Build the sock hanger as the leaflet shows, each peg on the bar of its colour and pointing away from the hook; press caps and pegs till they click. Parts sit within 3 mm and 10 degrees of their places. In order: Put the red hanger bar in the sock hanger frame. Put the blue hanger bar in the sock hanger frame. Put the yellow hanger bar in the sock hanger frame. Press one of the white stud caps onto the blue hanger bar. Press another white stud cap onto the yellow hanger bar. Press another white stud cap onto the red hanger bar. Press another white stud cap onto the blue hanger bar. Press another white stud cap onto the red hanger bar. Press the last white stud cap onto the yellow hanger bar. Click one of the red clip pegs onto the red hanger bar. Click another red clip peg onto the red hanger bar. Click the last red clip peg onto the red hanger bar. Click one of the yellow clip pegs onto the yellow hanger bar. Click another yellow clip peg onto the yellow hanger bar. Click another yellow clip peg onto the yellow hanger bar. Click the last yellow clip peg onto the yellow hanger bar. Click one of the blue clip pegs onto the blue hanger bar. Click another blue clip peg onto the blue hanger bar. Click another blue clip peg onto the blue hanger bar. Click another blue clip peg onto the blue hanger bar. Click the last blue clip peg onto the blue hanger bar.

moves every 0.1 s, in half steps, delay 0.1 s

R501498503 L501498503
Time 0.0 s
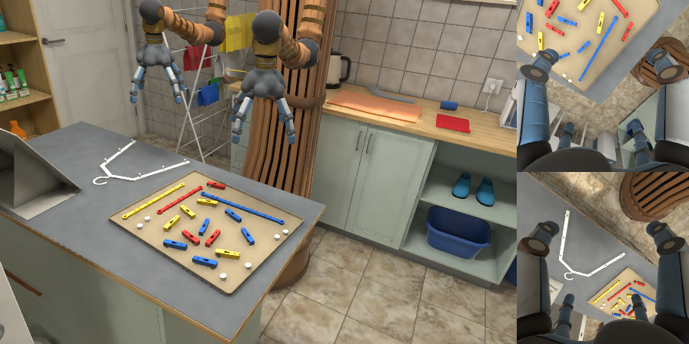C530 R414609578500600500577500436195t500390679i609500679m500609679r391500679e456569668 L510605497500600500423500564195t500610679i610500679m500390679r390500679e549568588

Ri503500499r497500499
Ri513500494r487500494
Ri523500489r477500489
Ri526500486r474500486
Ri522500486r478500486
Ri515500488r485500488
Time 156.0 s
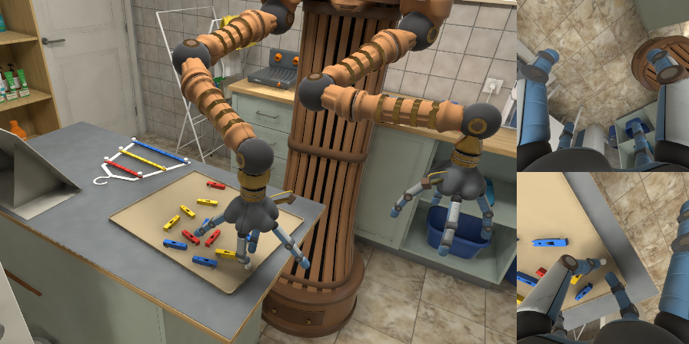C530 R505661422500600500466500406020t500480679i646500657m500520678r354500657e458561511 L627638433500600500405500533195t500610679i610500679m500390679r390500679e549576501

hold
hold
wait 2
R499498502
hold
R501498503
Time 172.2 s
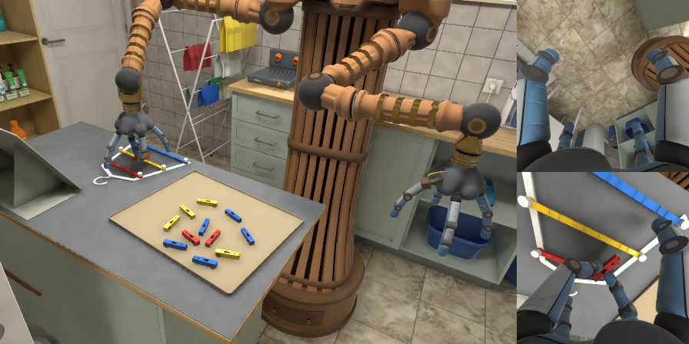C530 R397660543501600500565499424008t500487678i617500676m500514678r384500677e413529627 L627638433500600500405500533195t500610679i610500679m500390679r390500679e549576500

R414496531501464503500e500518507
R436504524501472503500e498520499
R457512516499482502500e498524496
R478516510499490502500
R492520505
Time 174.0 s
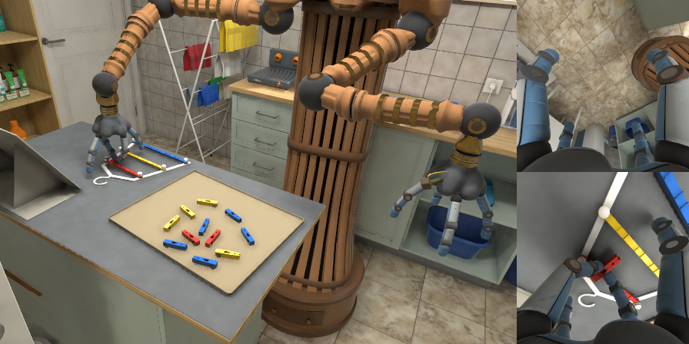C530 R377667550500600500584500445008t500487678i617500676m500514678r384500677e413537630 L627638433500600500405500533195t500610679i610500679m500390679r390500679e549576500

R504510500
R503510502
R503508502
R502506501
R502504501
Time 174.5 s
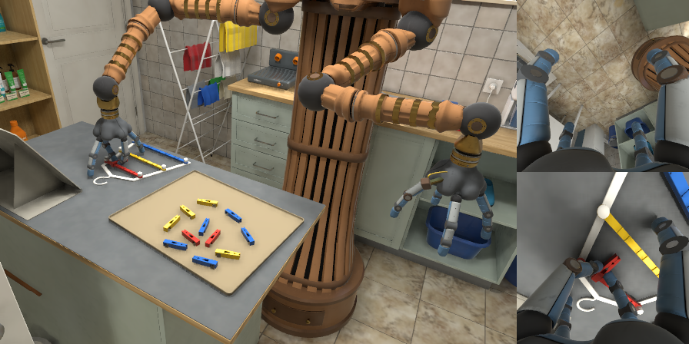C530 R377670550500600500584500445008t500487678i617500676m500514677r384500677e413540629 L627638433500600500405500533195t500610679i610500679m500390679r390500679e549576500

R502504501
hold
Rt500514491i499500501m499480487
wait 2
R503500502t500507496m500490494
R503498502t500500501i501500499m500500501e498496492
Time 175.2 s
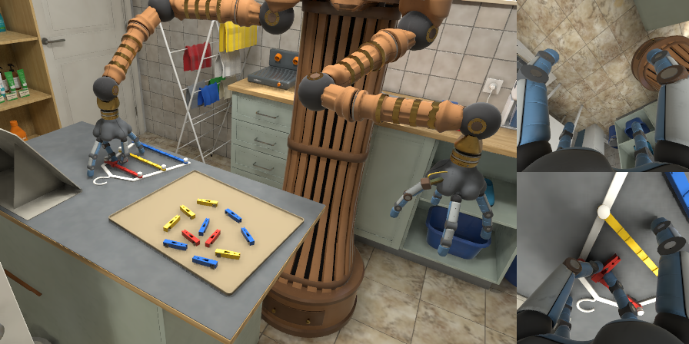C530 R377670550500600500584500445008t500487677i616500677m500514677r384500677e413540629 L627638433500600500405500533195t500610679i610500679m500390679r390500679e549576500

R502496501t500499500m500501500
Rt500498500m500501500
R503494502t500498499m500501499
R503488502t500498500m500502500
R504474500m500502500
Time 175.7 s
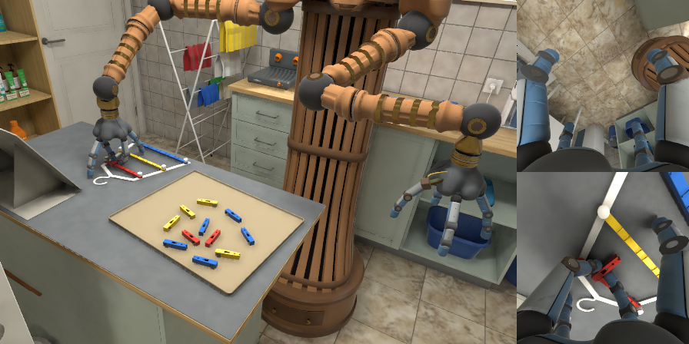C530 R377669550500600500584500445013t500484678i617500676m500517678r384500677e413539628 L627638433500600500405500533195t500610679i610500679m500390679r390500679e549576500

R507460497t500499500i502500499m500501500r498500499
R516454489500498500500t500498500i514500493m500501500r485500492
R528456475t500497501i520500488m500501501r483500491
R543472458i520500488m500502501r480500488e495480471
R558490444500498500500i514500490r484500489e491490454
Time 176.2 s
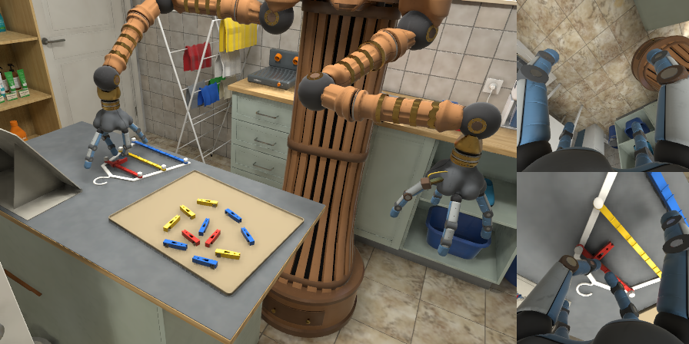C530 R381660546500600500584500446018t500481678i632500668m500519678r370500670e413533629 L627637433500600500405500533195t500610679i610500679m500390679r390500679e549576500

R573498428500496500500i510500492r488500490e488502443
R586498415500496500500r492500493e487508433
R594498410501496498500i503500497e488510417
R596498407501496498500r497500497e491510416
R597498405498494499500r495500496e494514407
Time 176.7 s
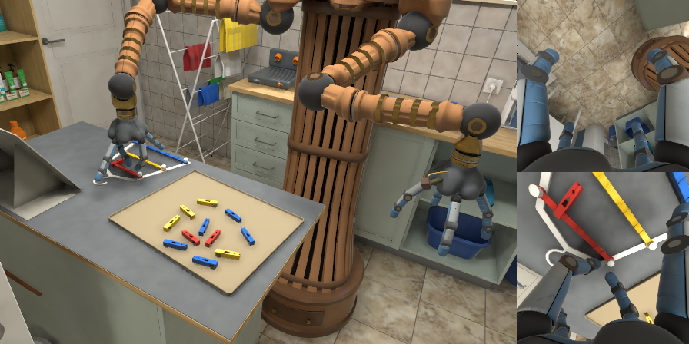C530 R402659524500600501586500448020t500480679i640500663m500520679r358500661e410531613 L627638433500600500405500533195t500610679i610500679m500390679r390500679e549576500

R597498405i503500497e498512405
R597496405500496500500i503500497
R596496407500496500500
R596498407498494499500i505500496e514524395
R596498407e519522394
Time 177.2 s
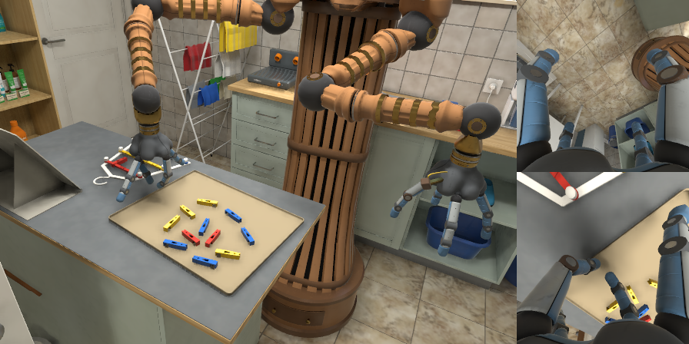C530 R428659497500600501588500452020t500480679i637500665m500520679r356500659e410535588 L627638433500600500405500533195t500610679i610500679m500390679r390500679e549576501

R597496405499496502500e527520389
R599498406499496502500i505500496e530524391
R597498405498496499500i504500496e539524392
R596496407498494499500e546522392
R594496410i504500496e550524397 Le501500498
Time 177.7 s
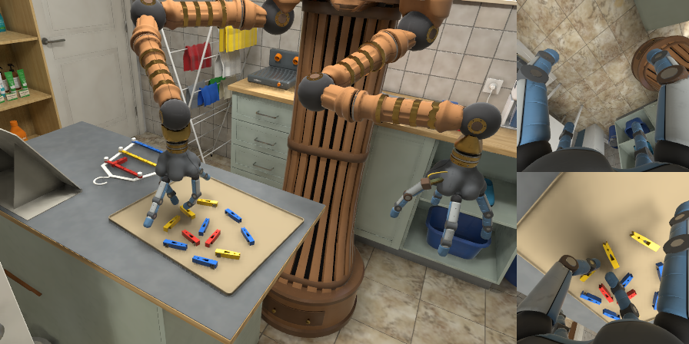C530 R454659470500600501590500455020t500480679i642500661m500520679r356500659e418539559 L627638433500600500405500533195t500610679i610500679m500390679r390500679e549576501

R589498414499496502500e553526408
R577498426e554524418
R564498439498496499500e547518433 Le501500498
R548498457
R534500472
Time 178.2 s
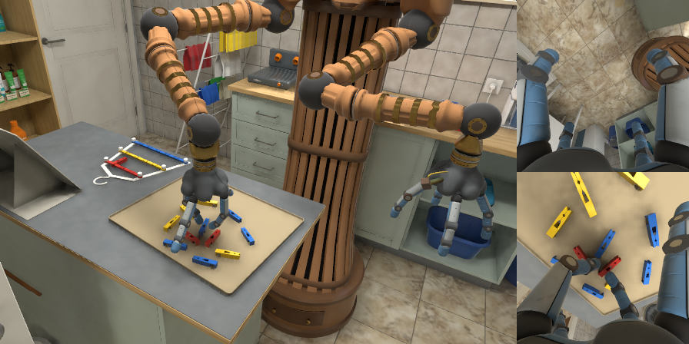C530 R475660450500600501591500459020t500480679i642500661m500520679r356500659e431544535 L627638433500600500405500533195t500610679i610500679m500390679r390500679e549575501

R518498483
R509506496
R503506499
R502504501
R502502501
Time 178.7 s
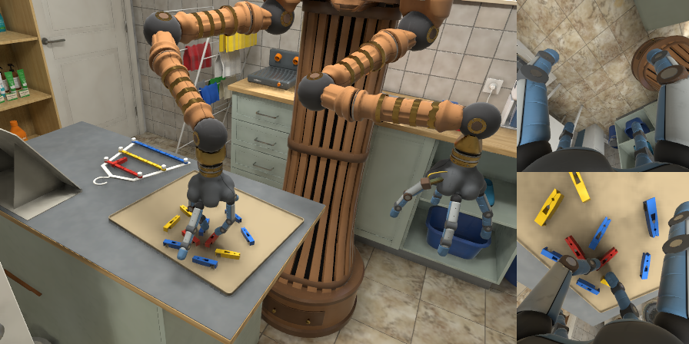C530 R478661446500600500591500459020t500480679i642500661m500520679r356500659e435546531 L627638433500600500405500533195t500610679i610500679m500390679r390500679e549576501

hold
hold
hold
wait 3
R503514502
R505530503
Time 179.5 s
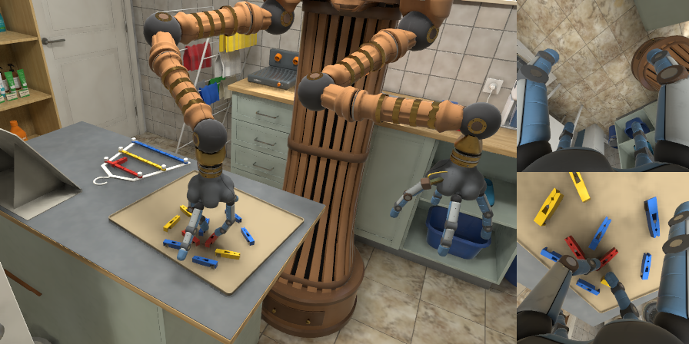C530 R478662446500600500591500459020t500480679i642500661m500520679r356500659e435547531 L627638433500600500405500533195t500610679i610500679m500390679r390500679e549576501

R505532503e512522489
R503526502
R502516504
R503510502
R502502501
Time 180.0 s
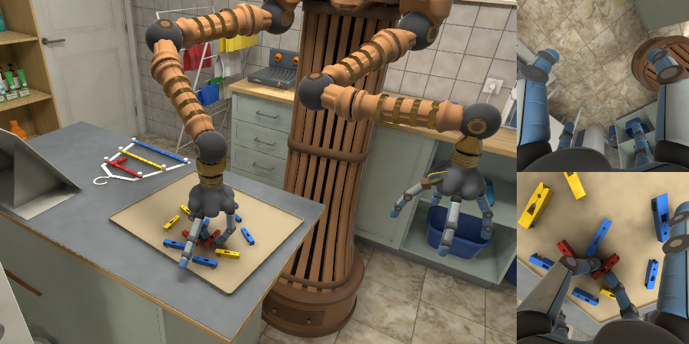C530 R478669446500600500591500459020t500480679i642500661m500520679r356500659e436551530 L627638433500600500405500533195t500610679i610500679m500390679r390500679e549576501

hold
Rt500503500i504500497m500498500
Rt500505500m500495500
Rt500505500
Rt500505500m500495500
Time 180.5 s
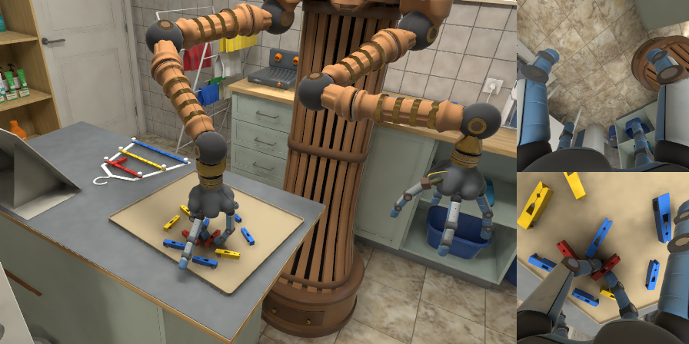C530 R478669446500600500591500459014t500484679i645500658m500518679r356500659e436551530 L627638433500600500405500533195t500610679i610500679m500390679r390500679e549576501

Rt500505500m500495500
Rt500506496i498500502m500492495r500500499
Rt500511492i493500506m500483489r503500503
Rt500516489m500476483r507500506
Rt500515490i492500506m500478485r508500506
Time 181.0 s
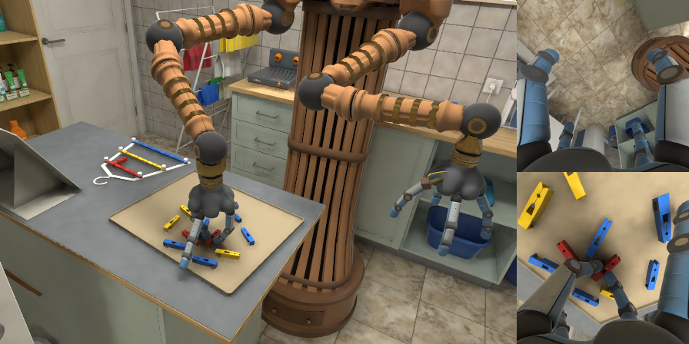C530 R478669446500600500591500459008t500486678i642500661m500515678r359500662e436551530 L627638433500600500405500533195t500610679i610500679m500390679r390500679e549576501

Rt500515491i492500506m500478486r509500506
Ri492500506r507500505
Ri492500505r508500505
Ri492500505r508500505
R502496501i492500505
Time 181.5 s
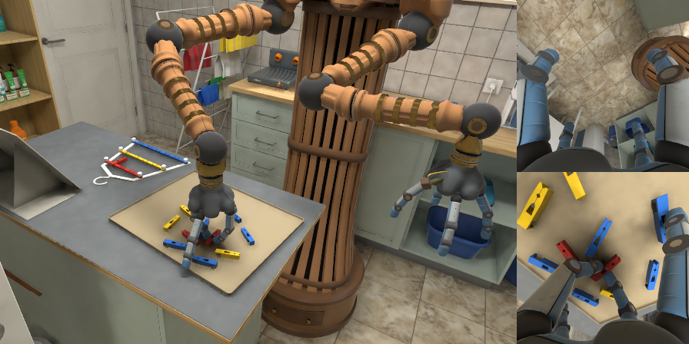C530 R478669447501600500591500459008t500487678i632500669m499514678r371500671e436551530 L627638433500600500405500533195t500610679i610500679m500390679r390500679e549576501

R501480503i492500505m501479487r506500503
R499462506499500502500i492500505r505500502
R490454515i493500504r505500502
R478456528r505500502e479468522
R460472546500502500500r505500502e471476536
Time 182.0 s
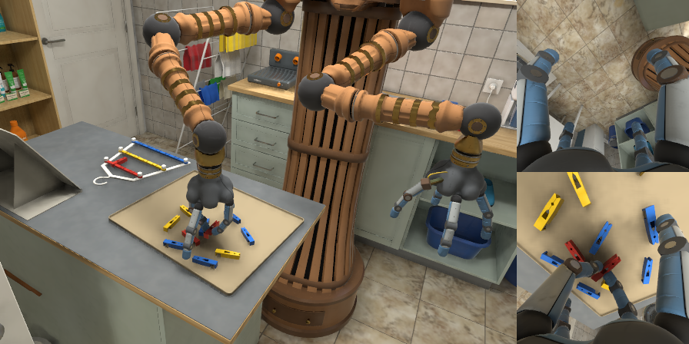C530 R476662449500600500591500459008t500487678i622500675m500514678r380500675e434547532 L627638433500600500405500533195t500610679i610500679m500390679r390500679e549576501

R446490560500504500500e462488554
R431498577501504498500e455490568
R418500590501504498500e451490585 Le501498498
R412498596500504500500e451488594
R410496599502504501500e456486597
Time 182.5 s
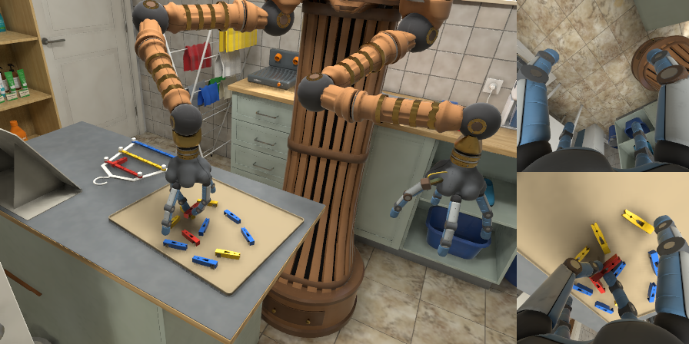C530 R458659468500600499590499456008t500487678i620500676m500514678r384500677e422541551 L627637433500600500405500533195t500610679i610500679m500390679r390500679e549576501

R410500602503504499500e462488602
R408496598500504500500e469486603
R409500601502504501500e475490600
R409498601502504501500e482488597
R407496600500506500500e488482594
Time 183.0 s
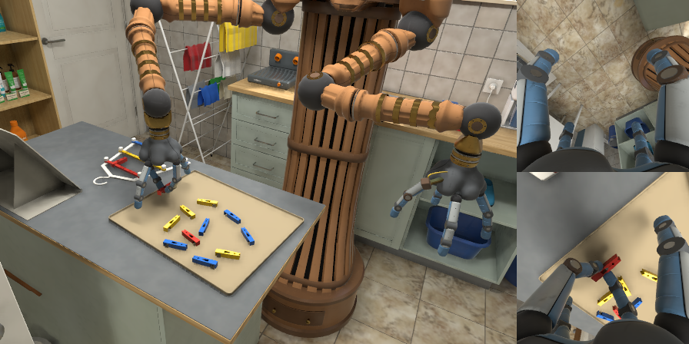C530 R432660496500600500588500453008t500487678i620500676m500514678r384500677e411536581 L627638433500600500405500533195t500610679i610500679m500390679r390500679e549575500

R409498601502506501500
R409498601502504501500
R410496599502504501500e501494585
R412498599500506500500e504494576
R417498592500504500500e508494571
